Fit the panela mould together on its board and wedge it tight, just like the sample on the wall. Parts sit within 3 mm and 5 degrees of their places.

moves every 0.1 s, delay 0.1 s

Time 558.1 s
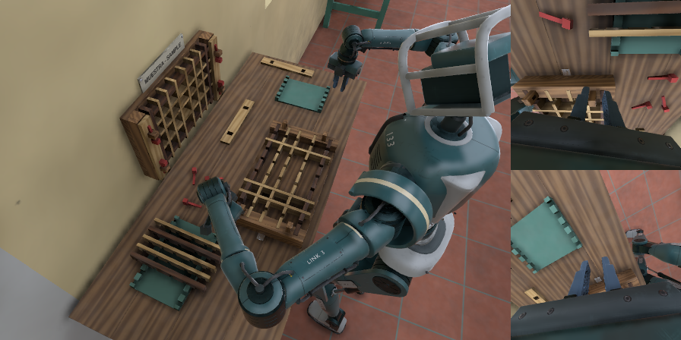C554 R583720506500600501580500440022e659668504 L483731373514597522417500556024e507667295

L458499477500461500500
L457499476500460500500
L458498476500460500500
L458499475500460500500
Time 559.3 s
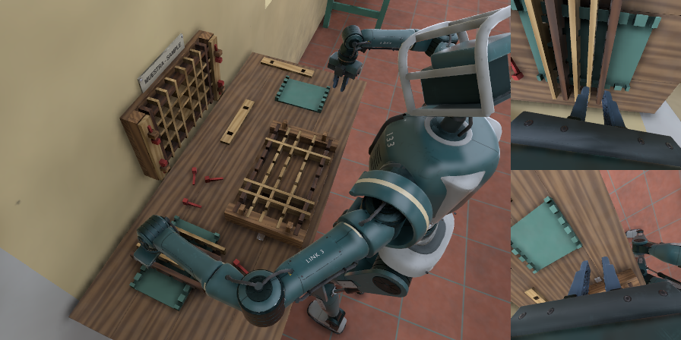C554 R583720506500600501580500440022e659668504 L431735343477597513452500412024e506667295

L491521499
hold
hold
hold
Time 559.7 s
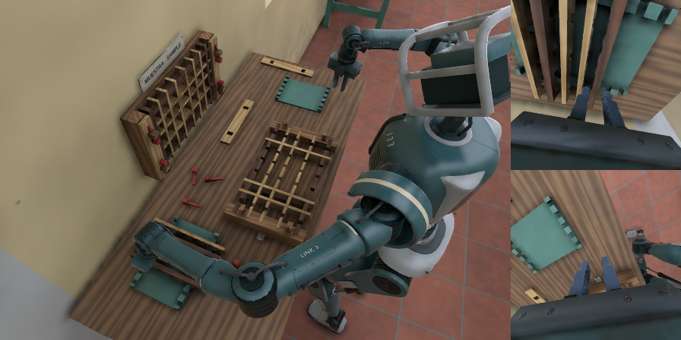C554 R583720506500600501580500440022e659668504 L428742343476596511459500409024e504669300

L510504496
L520509491
L522515490
L516519493
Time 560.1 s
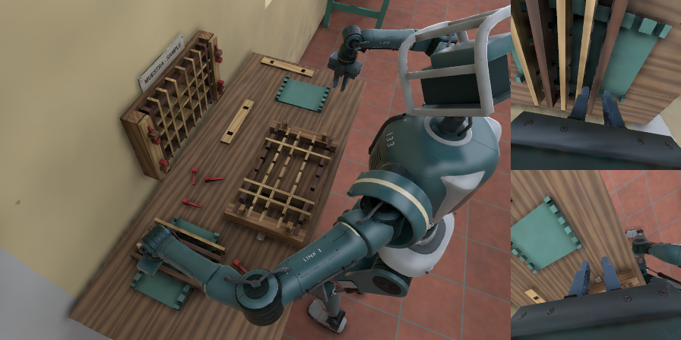C554 R583720506500600501580500440022e659668504 L433744341476596511458500409024e506669296

L507522497
L499521500
L497513501
hold
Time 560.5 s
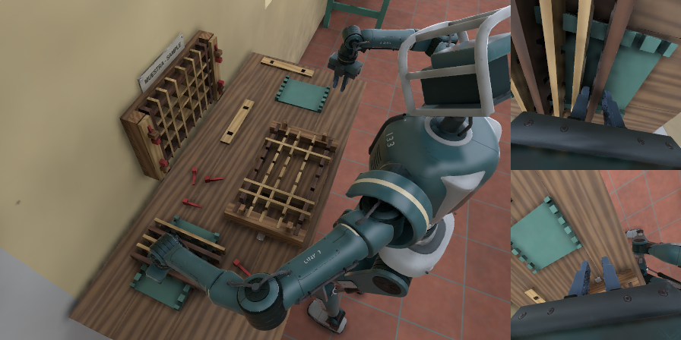C554 R583720506500600501580500440022e659668504 L435752340476596511458500409024e507671295

L500500500
L500500500500500500476
hold
hold
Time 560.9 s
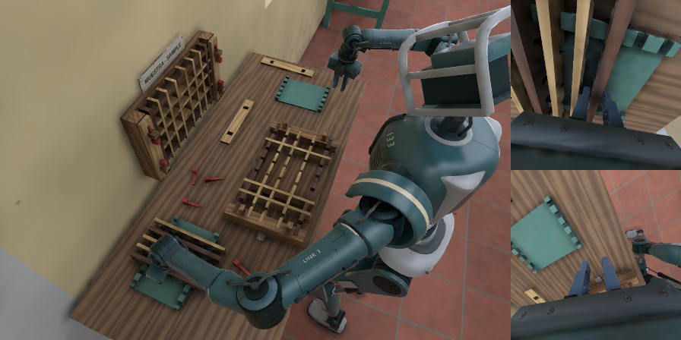C554 R583720506500600501580500440022e659668504 L435753340476596511458500409017e506671296

hold
hold
hold
L500483500
L500465500
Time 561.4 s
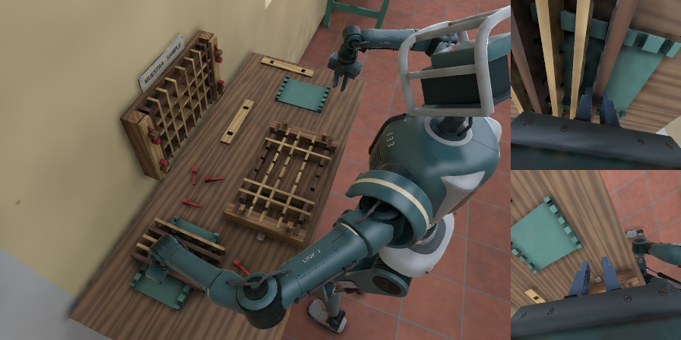C554 R583720506500600501580500440022e659668504 L435753340476596511458500409013e506671296

L500446501
L502438502500501499500
L510438507500510499500
L520446513500522500500
